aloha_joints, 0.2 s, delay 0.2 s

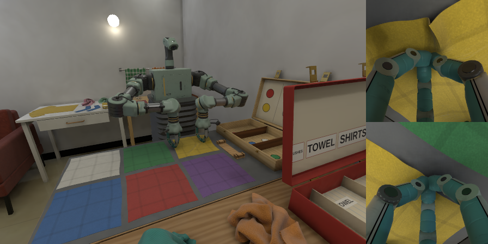R joints 78 31 -95 121 -138 104 58, 391 -103 16, 0 0 -100, -100 0 0, 0, tips 0 -3 147, 5 5 147, -5 5 148. L joints 71 28 -86 119 -146 114 52, 395 81 16, 1 0 -100, 100 0 1, 0, tips 0 8 147, 8 3 144, -4 -6 146. Torso joints 290. Base. Camera 1243 -359 484, -88 32 -34, 35 93 -3
[1.235, 0.483, -1.501, 2.069, -2.544, 1.996, 0.901, 0.00, 0.000, 0.008, 0.147, 0.008, 0.003, 0.144, -0.004, -0.006, 0.146, 1.355, 0.545, -1.654, 2.108, -2.404, 1.807, 1.018, 0.00, 0.000, -0.003, 0.147, 0.005, 0.005, 0.147, -0.005, 0.005, 0.148, 0.290, 0.000, 0.000, 0.000]

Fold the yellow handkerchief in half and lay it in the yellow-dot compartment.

[1.233, 0.487, -1.505, 2.068, -2.544, 1.996, 0.899, 0.24, 0.000, -0.020, 0.128, -0.022, 0.013, 0.120, 0.026, 0.015, 0.117, 1.360, 0.550, -1.654, 2.112, -2.400, 1.811, 1.015, 0.30, 0.000, 0.025, 0.127, -0.027, -0.015, 0.117, 0.028, -0.016, 0.117, 0.290, 0.000, 0.000, 0.000]
